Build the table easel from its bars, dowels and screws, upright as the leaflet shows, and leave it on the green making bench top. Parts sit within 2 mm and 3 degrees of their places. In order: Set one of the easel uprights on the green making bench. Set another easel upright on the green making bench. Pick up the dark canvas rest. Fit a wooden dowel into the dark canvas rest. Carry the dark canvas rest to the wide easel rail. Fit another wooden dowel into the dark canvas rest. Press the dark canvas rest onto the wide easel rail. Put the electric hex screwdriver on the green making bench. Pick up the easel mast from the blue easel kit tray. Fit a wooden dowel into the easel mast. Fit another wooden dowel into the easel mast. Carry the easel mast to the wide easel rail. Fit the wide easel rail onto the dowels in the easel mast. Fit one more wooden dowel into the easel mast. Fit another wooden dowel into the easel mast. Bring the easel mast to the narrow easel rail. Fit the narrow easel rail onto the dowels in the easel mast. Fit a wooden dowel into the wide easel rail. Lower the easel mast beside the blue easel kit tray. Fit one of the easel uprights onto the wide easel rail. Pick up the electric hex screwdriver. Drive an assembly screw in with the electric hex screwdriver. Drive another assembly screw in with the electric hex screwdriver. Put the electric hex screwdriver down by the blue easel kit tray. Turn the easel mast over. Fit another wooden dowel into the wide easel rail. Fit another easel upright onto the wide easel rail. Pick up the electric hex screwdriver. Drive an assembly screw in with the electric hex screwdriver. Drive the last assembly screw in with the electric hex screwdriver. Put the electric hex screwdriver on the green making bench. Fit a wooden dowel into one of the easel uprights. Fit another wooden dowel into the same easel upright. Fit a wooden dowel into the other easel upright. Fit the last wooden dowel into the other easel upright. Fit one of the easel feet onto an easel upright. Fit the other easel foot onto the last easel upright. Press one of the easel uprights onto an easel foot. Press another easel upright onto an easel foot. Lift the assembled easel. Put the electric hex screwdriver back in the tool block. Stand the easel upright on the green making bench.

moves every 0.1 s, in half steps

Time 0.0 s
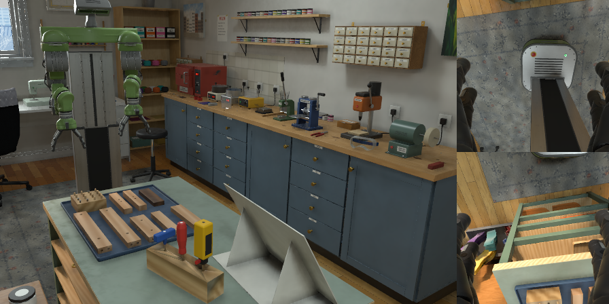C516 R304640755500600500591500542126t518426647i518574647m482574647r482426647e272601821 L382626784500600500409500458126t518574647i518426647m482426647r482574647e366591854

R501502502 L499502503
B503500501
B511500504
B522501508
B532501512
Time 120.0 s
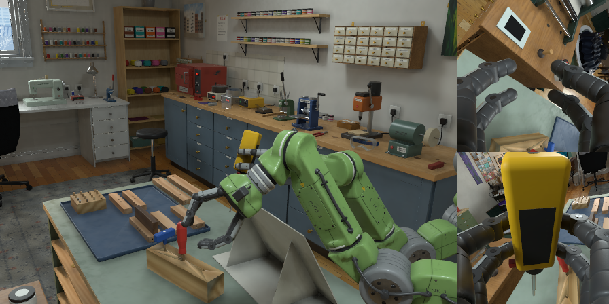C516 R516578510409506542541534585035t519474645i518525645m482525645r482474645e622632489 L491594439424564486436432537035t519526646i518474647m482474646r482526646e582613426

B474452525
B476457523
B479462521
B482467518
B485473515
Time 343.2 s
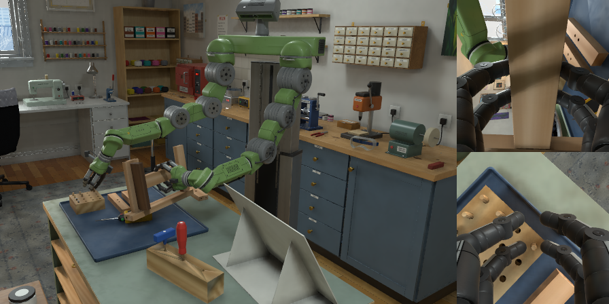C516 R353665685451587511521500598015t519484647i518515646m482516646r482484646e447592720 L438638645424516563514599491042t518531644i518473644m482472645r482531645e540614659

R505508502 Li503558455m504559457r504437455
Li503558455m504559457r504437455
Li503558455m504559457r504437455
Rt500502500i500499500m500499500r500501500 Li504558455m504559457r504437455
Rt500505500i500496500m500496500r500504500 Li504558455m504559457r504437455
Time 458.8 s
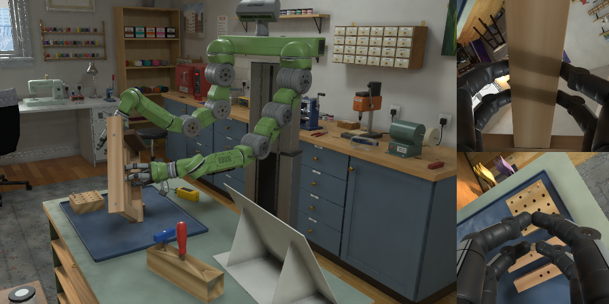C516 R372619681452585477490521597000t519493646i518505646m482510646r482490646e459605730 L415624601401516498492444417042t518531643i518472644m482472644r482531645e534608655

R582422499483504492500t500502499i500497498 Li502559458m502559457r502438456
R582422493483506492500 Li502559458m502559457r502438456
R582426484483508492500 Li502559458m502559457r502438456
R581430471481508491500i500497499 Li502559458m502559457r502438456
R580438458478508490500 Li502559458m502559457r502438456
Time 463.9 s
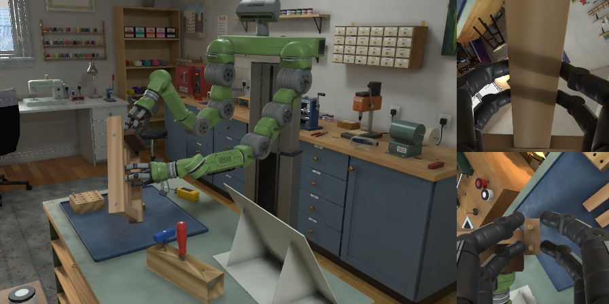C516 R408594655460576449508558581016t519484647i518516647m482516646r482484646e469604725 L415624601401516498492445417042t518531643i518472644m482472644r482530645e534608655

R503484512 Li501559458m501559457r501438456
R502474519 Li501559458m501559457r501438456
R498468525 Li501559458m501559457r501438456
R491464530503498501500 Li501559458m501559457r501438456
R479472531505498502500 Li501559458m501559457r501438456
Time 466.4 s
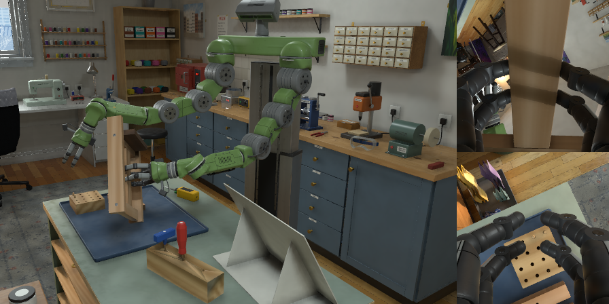C516 R339630665451587491482500598016t519484647i518516647m482516646r482484646e436585713 L415624601401516498492445417042t518531643i518472644m482472644r482530645e534608655

R505496502
hold
R505498502
R505504502e496504495 L505490502e497506497
R506510504e496512495 Le497512497
R506516504e496518495 Le497520497
R505520502e496520495 Le496522495
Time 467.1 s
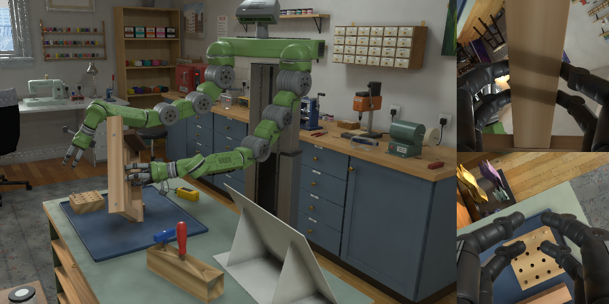C516 R339633665451586491482500598016t519484647i518516647m482516646r482484646e436588713 L415624601401516498492445417042t518531643i518472644m482472644r482530645e534611655

R505530502e496526495 Le496526495
R505532502e496530495 Le496528495
R505536502e496534495 Le493532494
R505536502e496538495 Le493532494
R505536502e496538495 Le493532494
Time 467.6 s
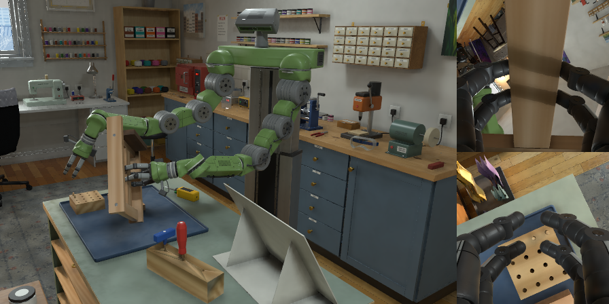C516 R339644665451587491482500598016t519484647i518516647m482516646r482484646e436598713 L415624601401517498492445417042t518531643i518472644m482472644r482530645e534621655

R505536502e497536497 Le492530492
R505536502e497534497 Le492528492
R505532502e497532497 Le492526492
R505528502e497530497 Le492522492
R506524504e497524497 Le492518492
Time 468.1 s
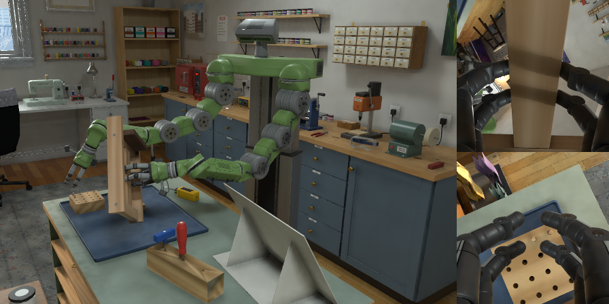C516 R339654665451587491482500598016t519484647i518516647m482516646r482484646e436608713 L415624601401517498492445417042t518531643i518472644m482472644r482530645e533629654

R503518503e497516499 L505492502
R503514503e497510497
R505506502e497504497
Re497498499
hold
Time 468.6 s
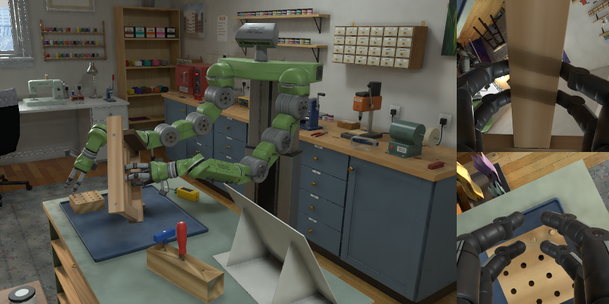C516 R339658665451586491482500598016t519484647i518516647m482516646r482484646e436612713 L415624601401516498492445417042t518531643i518472644m482472644r482530645e532632654

hold
hold
hold
R503502503
R501508502
R498518501
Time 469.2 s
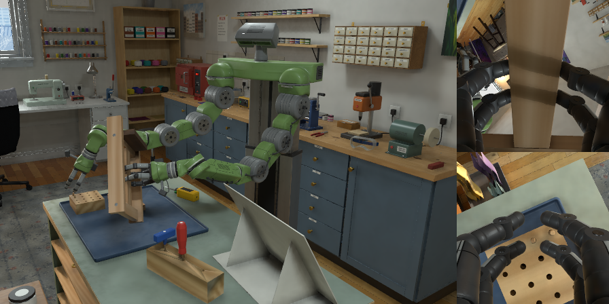C516 R339659665451587491482500598016t519484647i518516647m482516646r482484646e435612713 L415624601401516498492445417042t518531643i518472644m482472644r482530645e532632654

R496524502
R499526503500500500500
R503522501
R505516502
R505508502
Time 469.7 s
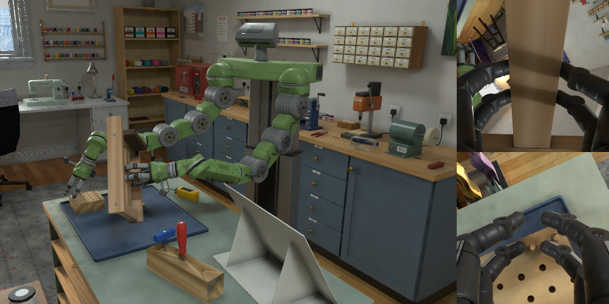C516 R338666665451587491482500598016t519484647i518516647m482516646r482484646e434612713 L415624601401516498492445417042t518531643i518472644m482472644r482530645e532632654

R505502502
hold
hold
Rt500503500i500497500m500498501r500502501
Rt500505500i500494500m500496501r500504501
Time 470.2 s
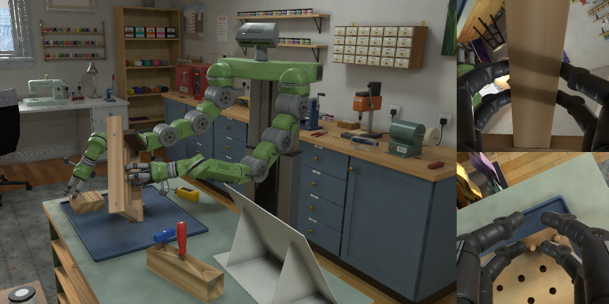C516 R338666665451587491482500598015t519485647i518516647m482516646r482484646e434612713 L415624601401516498492445417042t518531643i518472644m482472644r482530645e532632654

Rt500505500m500495500r500505500
Rt500505500i500494500m500494500r500506500
Rt500505500i500494500m500494500r500506500
Rt500505500i500494500m500494500r500506500
Rt500501500i500497499m500497499r500503499
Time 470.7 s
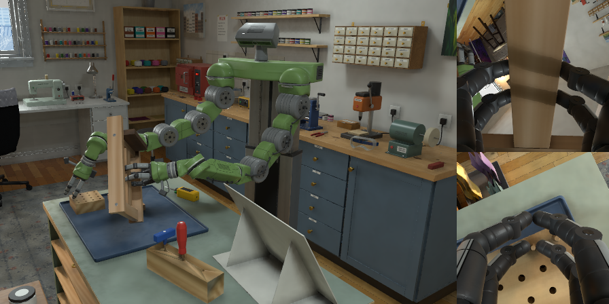C516 R338666665451586491482500598000t519493647i518507647m482511648r482489648e434612713 L415624601401516498492445417042t518531643i518472644m482472644r482530645e532632654

Rt500503498i500494496m500492496r500508496
Rt500507496i500489494m500487494r500513494
Rt500508495i500488493m500486493r500514493
Rt500502499i500497499m500495498r500505498
hold
R506494504t500501499i500498499
R506488504t500501499
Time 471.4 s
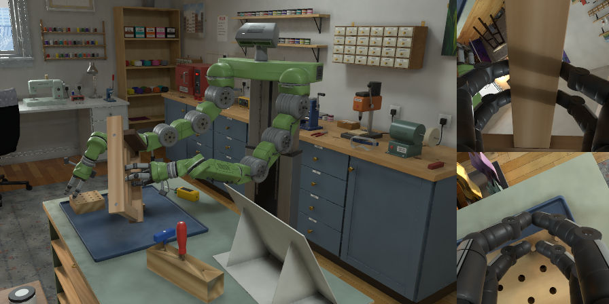C516 R338666665451587491482500598000t519493646i518506646m482510647r482490647e434612713 L415624601401516498492445417042t518531643i518472644m482472644r482530645e532632654

R505472502
R505456502
R509440500
R514430496497500499500t500502499
R522416486495502498500t500503499i500497499
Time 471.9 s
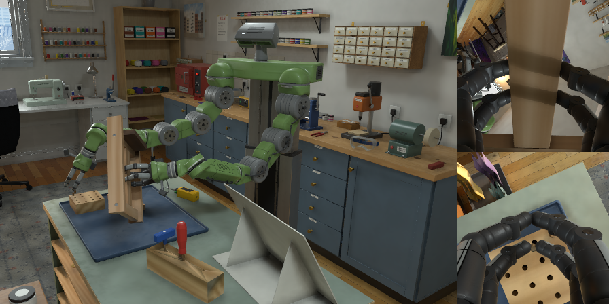C516 R339655664451587490482501598000t519492646i518506646m482510647r482490647e435610712 L415624601401516498492445417042t518531643i518472644m482472644r482530645e532632654

R533408477493504499500
R544402470490504498500
R549400463488504497500
R551398462486506497500
R553400461488506497500
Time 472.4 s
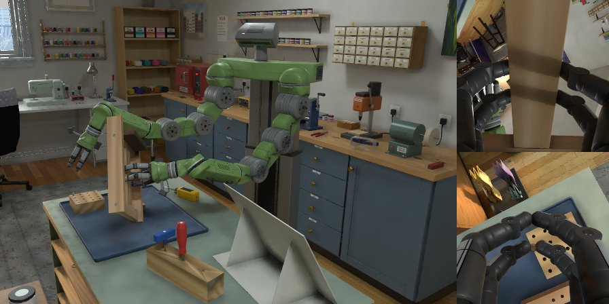C516 R349630655452586484486511598000t519493646i518506646m482510647r482490647e438604709 L415624601401516498492445417042t518531643i518472644m482472644r482530645e532632654

R554400459487504495500
R554400459485504496500
R554402459485506496500
R556404458487506495500
R559406455487504495500
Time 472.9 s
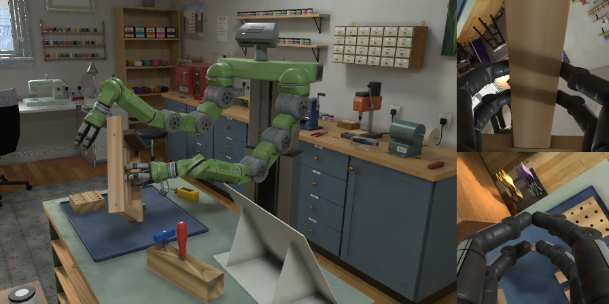C516 R362605644454585475492524597000t519493646i518506646m482510647r482490647e441592703 L415624601401516498492445417042t518531643i518472644m482472644r482530645e532632654

R561410454484504494500
R562410453482506495500
R564412452482506495500
R568416451484504494500
R569420448483504492500
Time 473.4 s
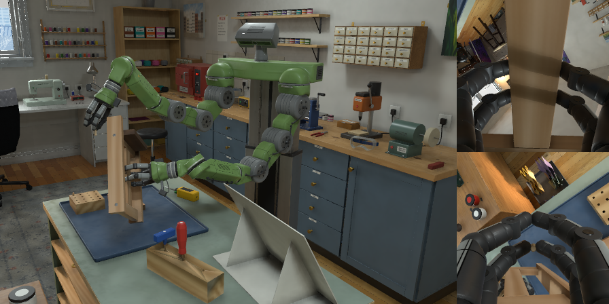C516 R378582630457583465498538592000t519493646i518506646m482510647r482490647e445579696 L415624601401516498492445417042t518531643i518472644m482472644r482530645e532632654

R571424447482506493500
R573428446482506493500
R571432447482506493500
R566440451483504492500
R550456465486502493500
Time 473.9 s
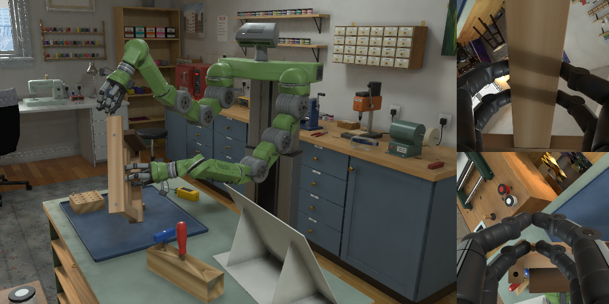C516 R395564615461580454506552585000t519493646i518506646m482510647r482490647e452568689 L415624601401516498492445417042t518531643i518472644m482472644r482530645e532632654

R534472478489502496500
R518486492
hold
hold
hold
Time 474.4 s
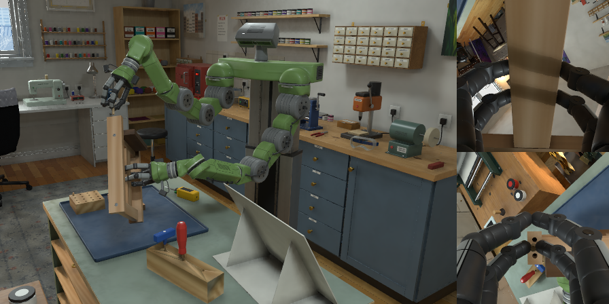C516 R399561611462578451508556583000t519493646i518506646m482510647r482490647e454567688 L415624601401516498492445417042t518531643i518472644m482472644r482530645e532632654

R504496505
hold
hold
R504498505
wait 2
R503504503
R500510500
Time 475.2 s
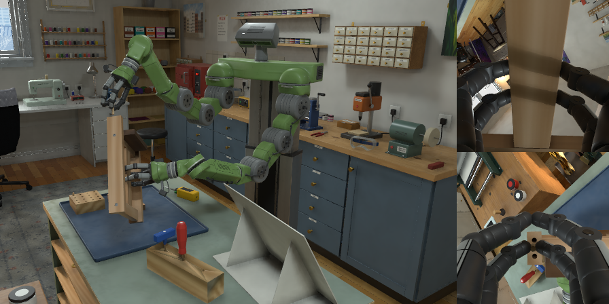C516 R399561611462578451508556583000t519493646i518506646m482510647r482490647e453567688 L415624601401516498492445417042t518531643i518472644m482472644r482530645e532632654

R500508500
hold
hold
R506496504
hold
hold
R506496504
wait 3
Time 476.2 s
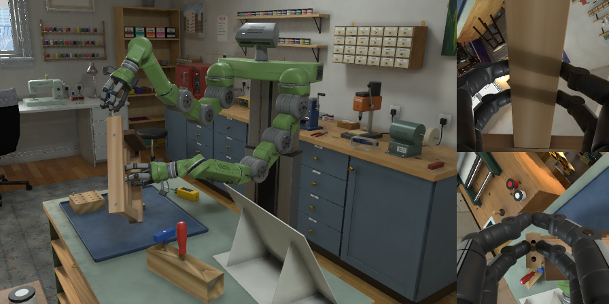C516 R399562611462578451508556583000t519493646i518506646m482510647r482490647e453568688 L415624601401516498492445417042t518531643i518472644m482472644r482530645e532632654

R503498503498502501500
hold
R503500501
R503502501499500503500
R503504501
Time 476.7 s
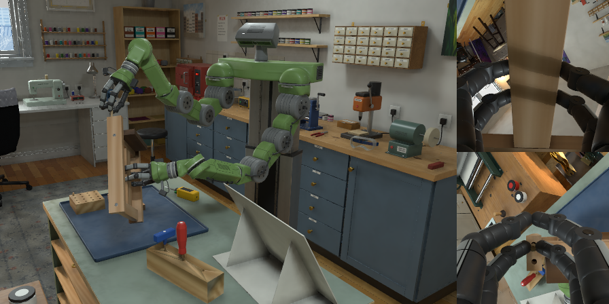C516 R398563610461577450508557582000t519493646i518506646m482510647r482490647e453569687 L415624601401516498492445417042t518531643i518472644m482472644r482530645e532632654

R505506498
R505504498
R506502499
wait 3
Rt500501500i500498499m500496498r500504498
Rt500497500i500503500m500500499r500500499
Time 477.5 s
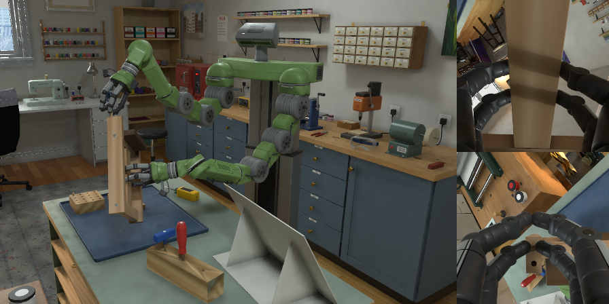C516 R398564609460577450508557582000t519492646i518506646m482510646r482490647e454570687 L415624601401516498492445417042t518530643i518472644m482472644r482530645e532632654

Rt500493501i500508501m500505500r500496500
Rt500492500i500509501m500506500r500495500
R504498505500500500500r500495500
Ri500504500
Rt500499500
hold
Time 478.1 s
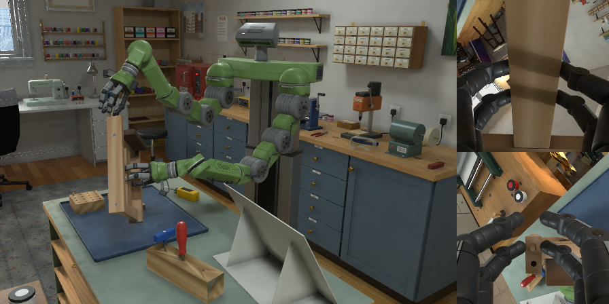C516 R398565609461577450508557582016t519484646i518516646m482516646r482484646e454570687 L415624601401516498492445417042t518530643i518472644m482472644r482530645e532632654

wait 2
R505492507
R504486509
R501476517
R499468527
R496464535
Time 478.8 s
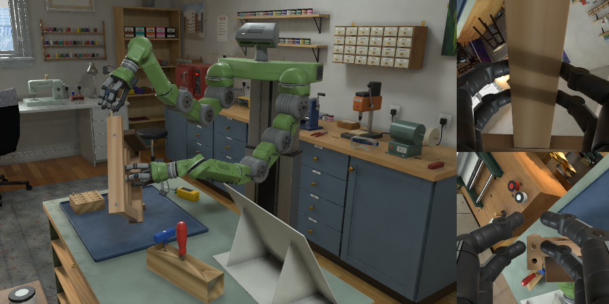C516 R398561612461577450508557582016t519484646i518516646m482516646r482484646e453567688 L415624601401516498492445417042t518530643i518472644m482472644r482530645e532632654

R490470542503500501500
R479500546506498504500
R468534547511496504500
R457564547512496503500
R454578549513496505500
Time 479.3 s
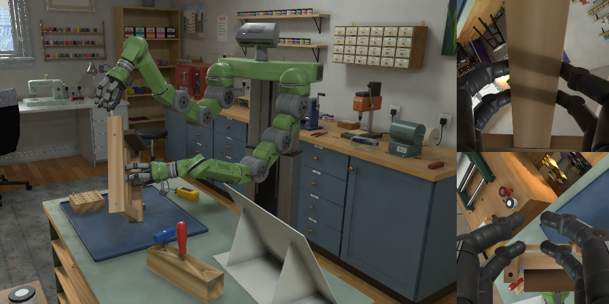C516 R390565623460579454504552586016t519484646i518516646m482516646r482484646e449571693 L415624601401516498492445417042t518530643i518472644m482472644r482530645e532632654

R454586549516496506500
R455584548516496506500
R455584548514496507500
R455584548514496507500
R454584549516496506500
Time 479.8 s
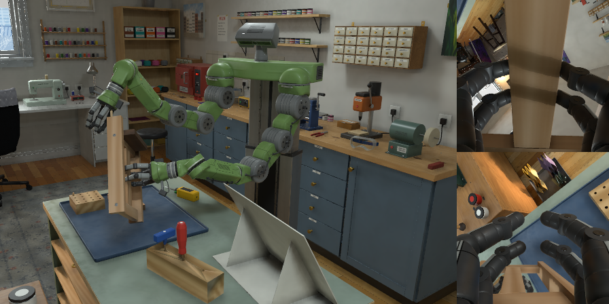C516 R376588635457582463498540592016t519484646i518516646m482516646r482484646e445587700 L415624601401516498492445417042t518530643i518472644m482472644r482530645e532632654

R454584549515496504500
R454586549513496505500
R454584549514496507500
R455584548515496504500
R455582546515494504500
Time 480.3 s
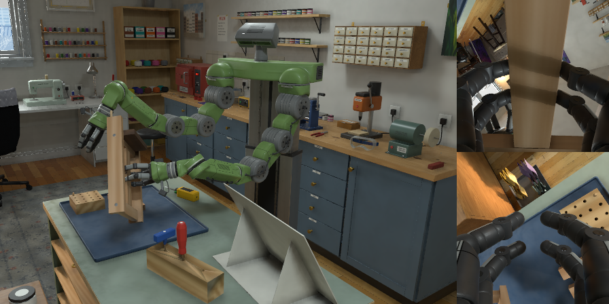C516 R362612648455585473493527596016t519484646i518516646m482516646r482484646e442600707 L415624601401516498492445417042t518530643i518472644m482472644r482530645e532632654

R455584546515494504500
R455584548515496504500
R455584548515496504500
R454582549513496505500
R455582546513494505500
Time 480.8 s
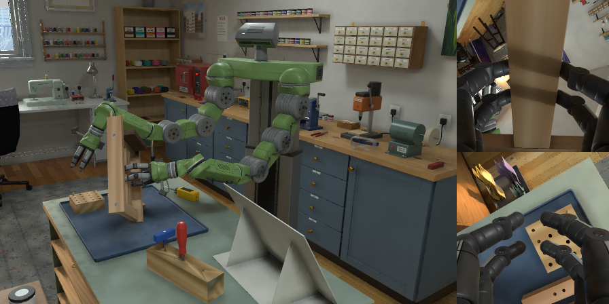C516 R349636660453587483487513598016t519484646i518516646m482516646r482484646e438608713 L415624601401516498492445417042t518530643i518472644m482472644r482530645e532632654

R455582546515494504500
R457578545513496505500
R461570541511496506500
R473550529509496505500
R486528519505498502500
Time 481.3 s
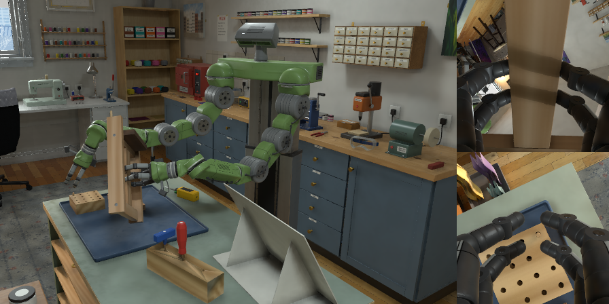C516 R337656671451587491483501599016t519484646i518516646m482516646r482484646e434612716 L415624601401516498492445417042t518530643i518472644m482472644r482530645e532632654

R498510510
R502500505501500502500
hold
hold
hold
hold
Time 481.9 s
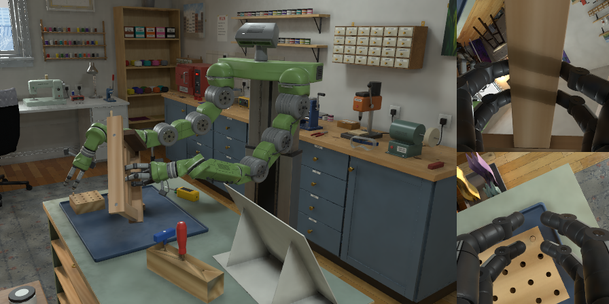C516 R336658672451587491483500598016t519484646i518516646m482516646r482484646e434612716 L415624601401516498492445417042t518530643i518472644m482472644r482530645e532632654

R504494500
hold
hold
R505494502
hold
hold
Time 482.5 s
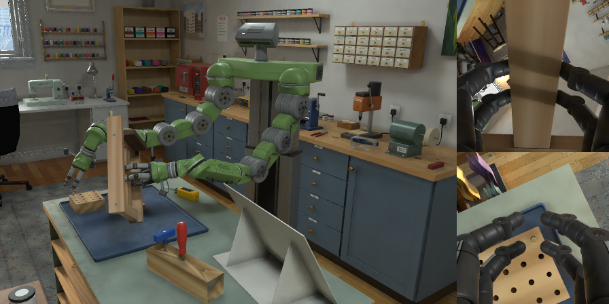C516 R336658671451587491483500598016t519484646i518516646m482516646r482484646e434611716 L415624601401516498492445417042t518530643i518472644m482472644r482530645e532632654

R503502501
R500508500
R498516501
R496524502
R499524503
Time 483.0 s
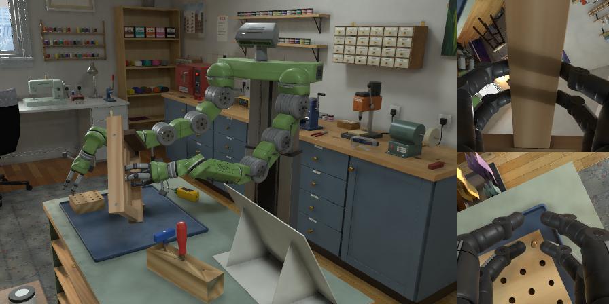C516 R334663671451587492483500598016t519484646i518516646m482516646r482484646e433611715 L415624601401516498492445417042t518530643i518472644m482472644r482530645e532632654

R502520504
R505516502
R505508502
hold
hold
